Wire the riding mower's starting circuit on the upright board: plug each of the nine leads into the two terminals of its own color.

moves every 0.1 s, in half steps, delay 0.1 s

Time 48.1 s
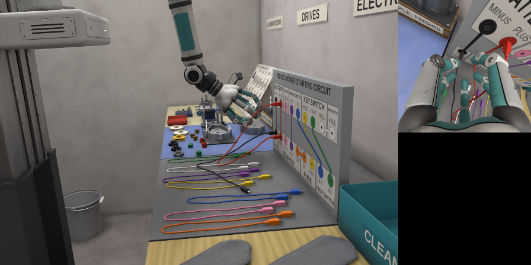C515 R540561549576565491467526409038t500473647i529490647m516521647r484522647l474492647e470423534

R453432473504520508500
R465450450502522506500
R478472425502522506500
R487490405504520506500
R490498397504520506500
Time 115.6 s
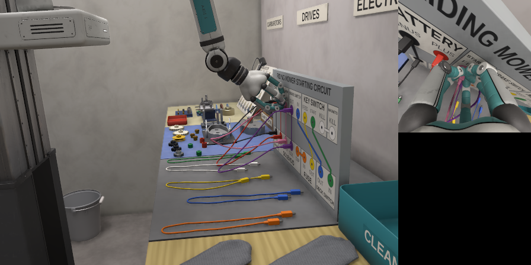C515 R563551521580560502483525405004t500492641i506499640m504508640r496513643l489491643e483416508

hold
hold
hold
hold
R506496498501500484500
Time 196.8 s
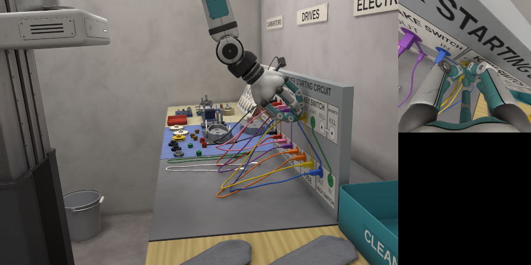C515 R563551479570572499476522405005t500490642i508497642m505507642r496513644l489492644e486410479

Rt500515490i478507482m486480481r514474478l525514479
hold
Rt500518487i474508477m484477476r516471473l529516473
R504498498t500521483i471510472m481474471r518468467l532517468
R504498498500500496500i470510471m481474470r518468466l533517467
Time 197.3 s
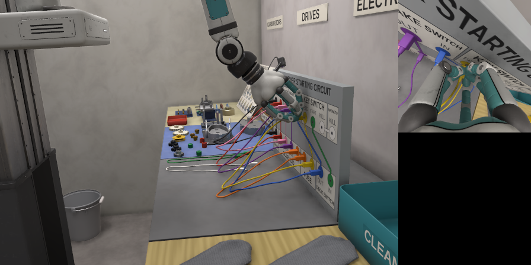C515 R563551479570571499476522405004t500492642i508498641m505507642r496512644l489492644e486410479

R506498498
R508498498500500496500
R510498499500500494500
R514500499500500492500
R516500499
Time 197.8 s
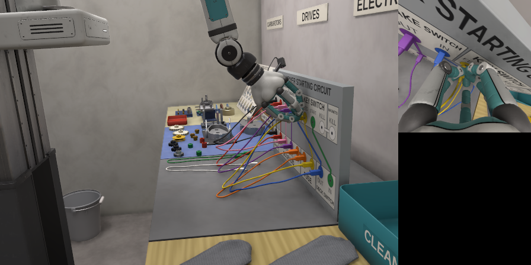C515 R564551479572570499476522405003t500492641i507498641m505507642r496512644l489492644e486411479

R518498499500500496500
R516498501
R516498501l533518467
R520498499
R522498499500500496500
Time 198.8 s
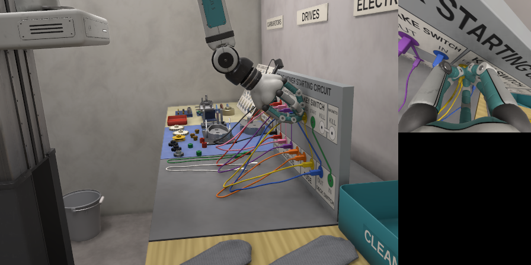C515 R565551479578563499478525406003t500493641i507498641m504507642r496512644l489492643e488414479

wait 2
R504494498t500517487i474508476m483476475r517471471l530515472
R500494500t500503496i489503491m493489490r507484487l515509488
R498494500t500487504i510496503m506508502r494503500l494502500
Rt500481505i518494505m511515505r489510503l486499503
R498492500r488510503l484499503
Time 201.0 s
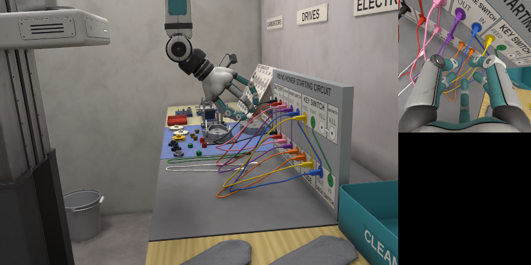C515 R529548490571571500478522405038t500473647i526491647m516522647r484522647l474492647e480402489

R431534558499498510500
R444534567502498508500
R452536577502498508500
R457534582499498510500
R461534584499498510500
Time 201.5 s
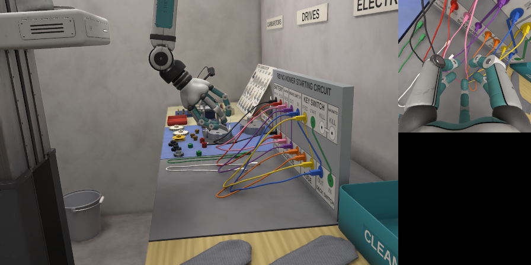C515 R510559511564577501478520405038t500473647i526491647m516522647r484522647l474492647e476410516

R461534582499498510500
R461534582501498510500
R461534582501498510500
R468538580500498508500
R478544575500496508500
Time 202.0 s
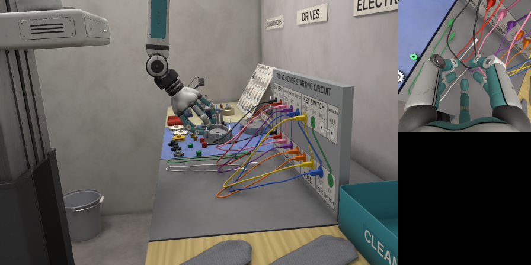C515 R500569534556582502478517404038t500473647i526491647m516522647r484522647l474492647e465417536

R495556564501496510500
R509568551501498510500
R514570535
R511562521502498504500
R504544508
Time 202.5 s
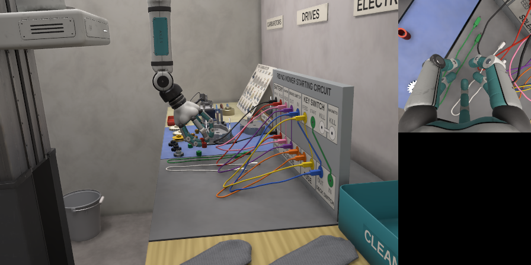C515 R500585548551586502478516404038t500473647i526491647m516522647r484522647l474492647e464429543

R500524500
R498508498
hold
hold
hold
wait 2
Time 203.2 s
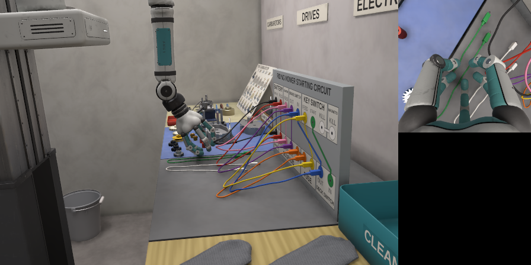C515 R501592550550587503479516404038t500473647i526491647m516522647r484522647l474492647e466436543

R498510498
R498522498
R498522498
R496516500
R480508497
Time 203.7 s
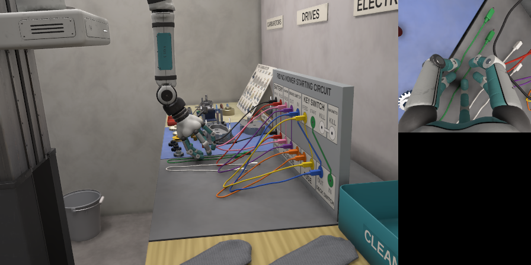C515 R500597550550587503479516404038t500473647i526491647m516522647r484522647l474492647e466441544

R462500494
R443500489
R433500486
R427498486r498501501
R427498486
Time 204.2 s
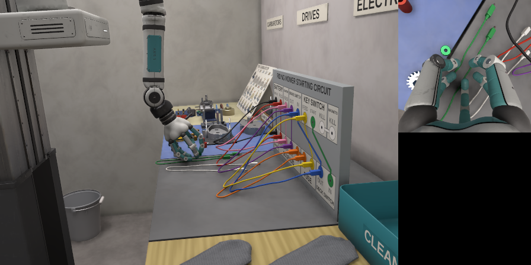C515 R485597547550587503479516404037t500473647i526491647m516522647r485521646l475491646e458441550

R427500486r497501501l498500501
R431500488l499500500
R441496489
R457490490
R484472495
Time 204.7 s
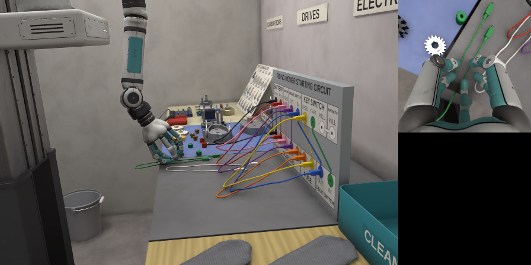C515 R470596545550586503479516404038t500473647i526491647m516522647r483522647l474491646e447442557

R508456500r501500500
R528452504
R534458504
R522474501
hold
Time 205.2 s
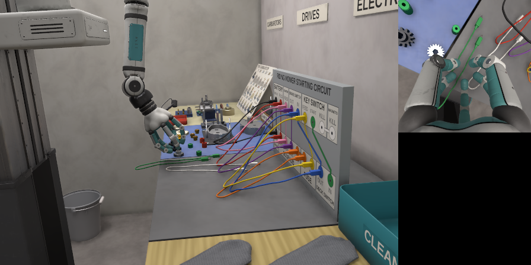C515 R474586545550587503479516404038t500473647i526491647m516522647r484522647l474491646e449430554

hold
hold
R500498498
R500498498
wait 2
R526506497498500496500
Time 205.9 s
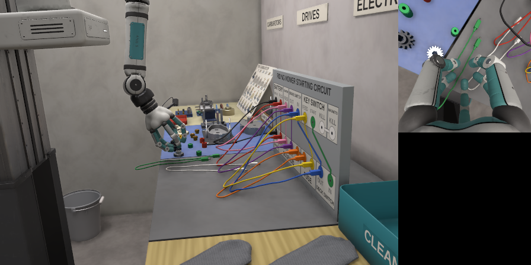C515 R474586545550587503479516404038t500473647i526491647m516522647r484522647l474491646e449430554

R558514495499498490500
R583520492501498486500
R591522493503498486500
R583520492501496486500
R564516493501496488500
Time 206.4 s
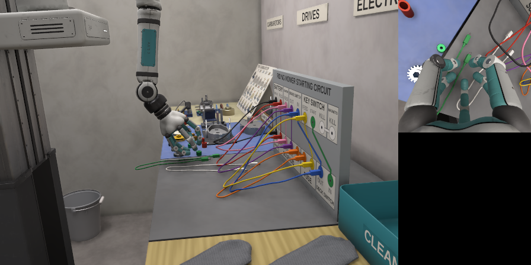C515 R491590545557582504481518403038t500473647i526491647m516522647r484522647l474491646e460437548

R534508498
R510500499
hold
hold
hold
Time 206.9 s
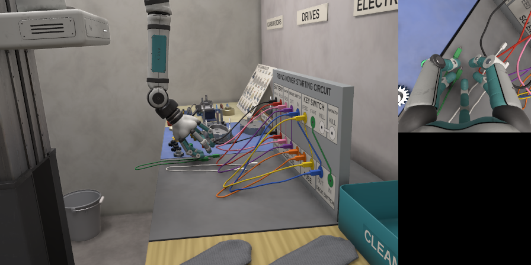C515 R500592545561579505484519403038t500473647i526491647m516522647r484522647l474491646e465441545

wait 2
R496508498500502500500
R496518498
R496520498
R498514498
R498508498
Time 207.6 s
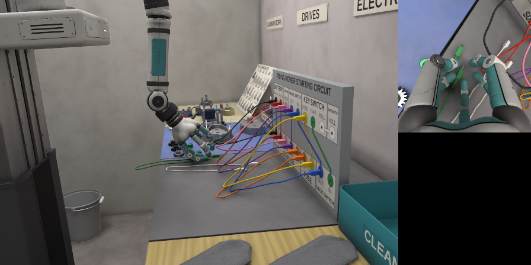C515 R500596545561579505483519403038t500473647i526491647m516522647r484522647l474491646e465445545

R498504498
hold
hold
R500502498t500502500i499501500m499499500r500498500l500501501
R500504498t500505500i495502500m497496500r503496500l504502501
R500504498t500508500i492503500m495493500r504493500l506503501
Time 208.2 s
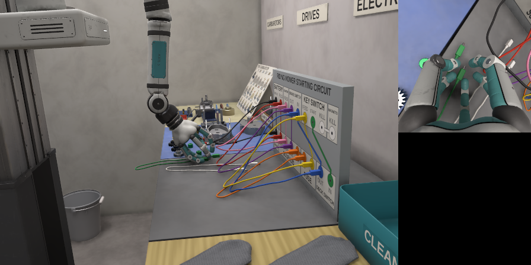C515 R500597544561579505483519403036t500474647i525492647m515521647r486521646l476491646e465446545

R500504498t500506500i490503500r502496500l508504500
R500504498t500505500i495502500r502496500l504503500
R500504498t500503500i497501500r500499500l500502500
Rt500507497i491503495m494492495r505491496l508505495
R502498498t500515491i480506487m487482487r511481488l520509487
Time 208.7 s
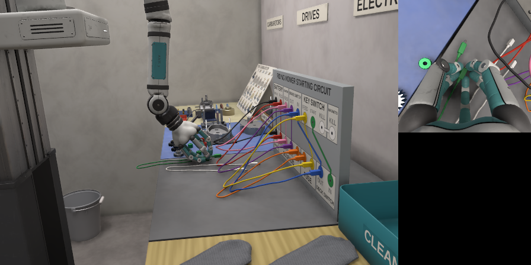C515 R500598545561579505483519403019t500483646i515495646m510514646r491516646l484492646e465447545

R502482498t500521486i471509478m482475478r517473478l529512478
R498462498i477507482m486480482l526513480
R498444498t500514491i481507485m488483485r512476481l523513482
R498438498
R498458498t500508495i488504492m492489491r507483488l517511488
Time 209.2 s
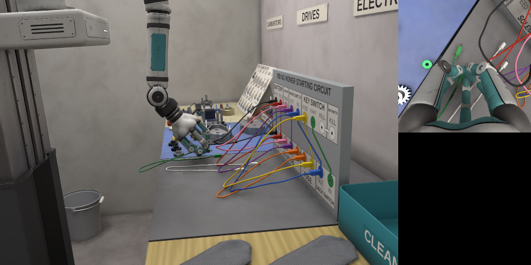C515 R500588544561579505483519403006t500490642i507497641m505507642r496513644l489492644e465437544

R498484498t500507496i490504493m493490493r506484490l515510490
hold
Rl515510490
Rt500507496i490504493m493491493r506484490l514510490
Rt500506496i491504494m494491494r506485490l513509491
R489494485t500509494i487505491m492488490r508482487l517511487
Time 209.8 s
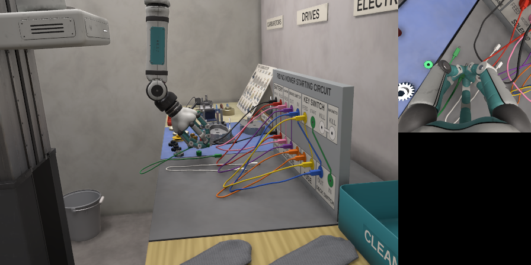C515 R500586544561579505483519403007t500489643i508497642m505507642r495513645l489492645e464435544

R474488463500502498500t500510494i486505490m491487490r509481486l518511487
R459482438m491487489l518511486
R450480419
R453482409500500498500
R461486404
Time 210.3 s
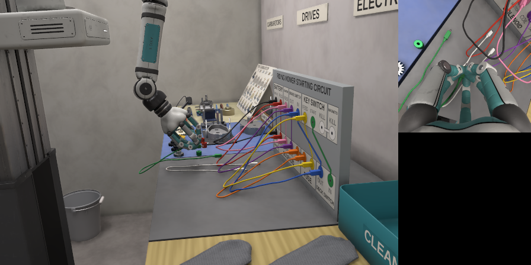C515 R490582527562578504483519403006t500489643i508497642m505507642r496513644l489492644e468434541

R473492398500502498500
R484494395
R488496397
R489498405500500498500
R491498411
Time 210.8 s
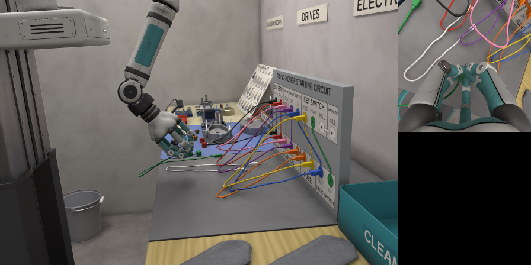C515 R486581500563578504482519404006t500489643i508497642m505507642r496513644l489492644e486441516

R490496417
R490496423500502498500
R492498427
R494498428
R492496427
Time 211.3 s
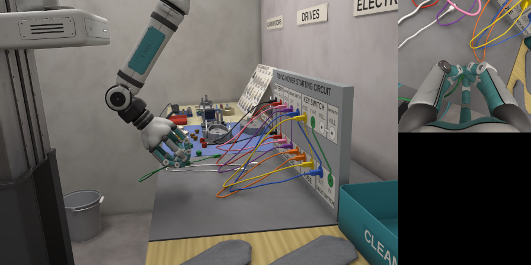C515 R484580479564577503481519404006t500489643i508497642m505507642r496513644l489492644e495444475

R492496427500500498500
R494496426
R496496424
R496496420
R497496412502502500500
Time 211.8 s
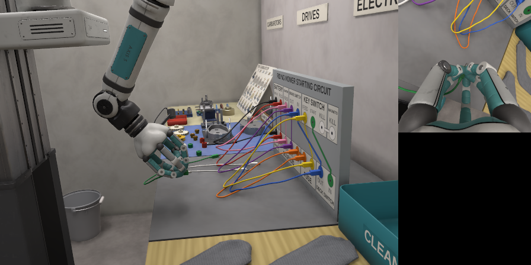C515 R483579458565576503482519404006t500489643i508497642m505507642r496513644l489492644e482441432

R497494404502502498500r509481486
R498494398
R496494396
R496492396
R496492396498502498500
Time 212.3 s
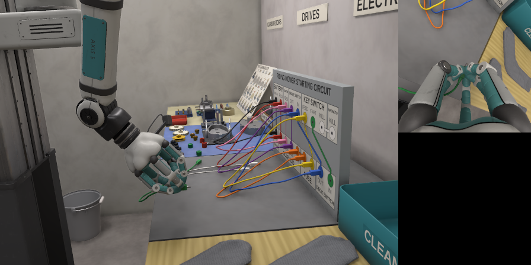C515 R483578430565576503481521404006t500489643i508497642m505507642r496513644l489492644e457432407

R496494396
R498494396
R498494396
R500492398500502500500
R509490404500502498500
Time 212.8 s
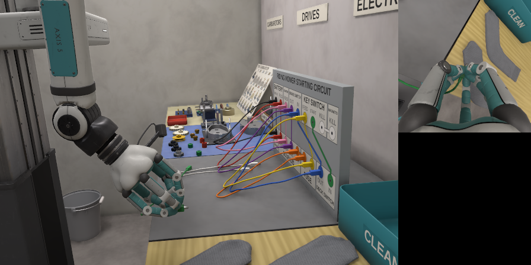C515 R483577401566575502480520404006t500489643i508497642m505507642r496513644l489492644e441428400

R524486419
R549482445
R571478476
R581480514498502498500
R584482543
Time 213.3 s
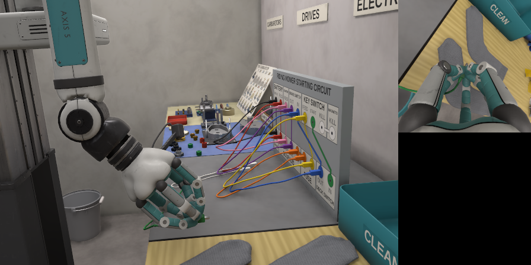C515 R498572390567574502480521404006t500489643i508497642m505507642r496513644l489492644e448425404

R581486562500502498500t500511493i484506488m490486488r510480485l520512485
R578486568
R578488568
R578488568500500498500
R578488570
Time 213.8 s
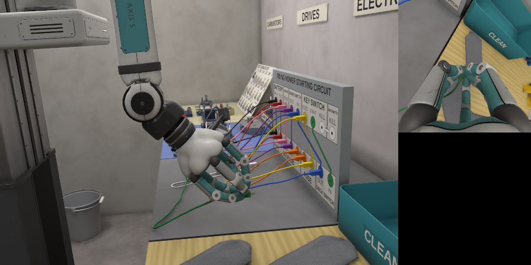C515 R520569407568573501479521404006t500490643i508497642m505507642r496513644l489492644e466423418

R578488568500502498500
R576488568
R576490568500500498500
R575502562500500496500
R573520554
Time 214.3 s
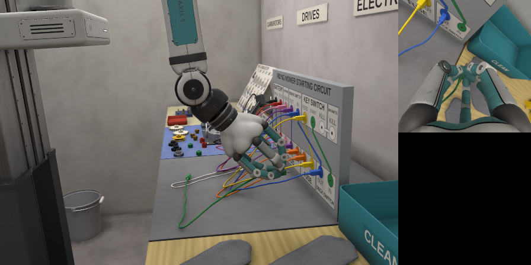C515 R542568426569572501478521405006t500490643i508497642m505507642r496513644l489492644e480423436

R568542546t500513492i482506487m489484486r512478483l522513483
R564550538t500514490i481507485m488483484r513477481l523513481
R561542525t500516489i478508482m486481482r514475478l526514478
R551524515498502498500t500516488m486480481
R534510508
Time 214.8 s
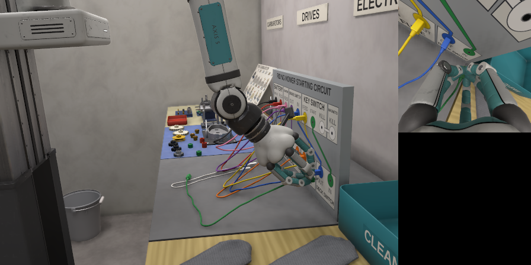C515 R560579435569572500478521405005t500490643i507497642m505507642r496513644l489492644e488436446

R520500503t500515489i479507483m486481482
Rt500509494i486505490m490487489r509481486l518511486
Rm491487490r509482487l518511487
hold
Ri486505490
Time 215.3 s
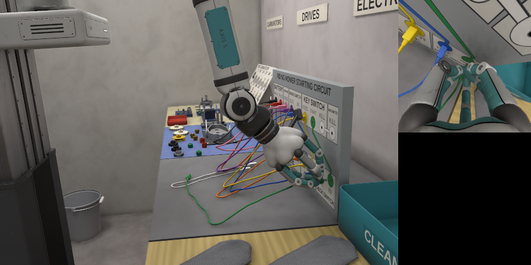C515 R563579435570572499478521405006t500490643i507497642m505507642r496513645l489492644e489437447

Rr509481486
hold
R498498502
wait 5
R504498502502500500500
R508500502502502500500
R510500503
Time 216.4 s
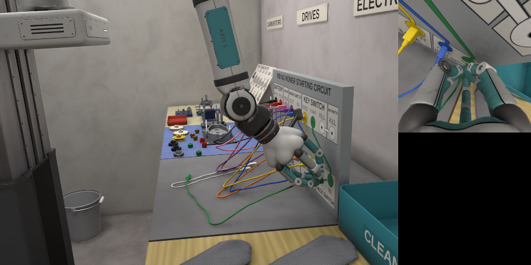C515 R564579436570572500478522405006t500490643i507497642m505507642r496513644l489492644e489438448

R510498503
R508496500
R506498500
R506498500t500511493i485505489m490486488r510480485l519512485
Rt500513491i482506486m488484485r512477482l522513482
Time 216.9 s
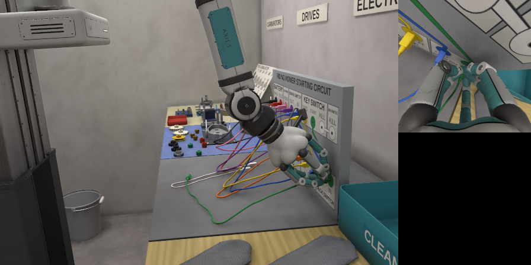C515 R566579436569572499477522405006t500490643i507497642m505507642r496513644l489492644e489438448

Rt500515490i479507483m487481483r513475479l525514479
Rt500516488i478508481m486480481r514474477l526514477
Rt500519486i474509477m484477476r516471472l530516472
R504496500500500498500t500522483i471510472m481474471r518468467l533517467
R506498500500500496500t500522482i471510471m481473470r519468466l534518466
